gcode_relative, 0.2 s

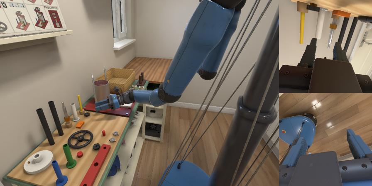R 323 -467 142, 0 0 -100, 0 -100 0, 94. L 603 214 97, 66 73 -18, -75 66 0, 41. Base. Camera 26 681 557, 47 -75 -47, -85 -53 1

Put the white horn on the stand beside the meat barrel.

M100 (base) 11.2 7.8 0.0
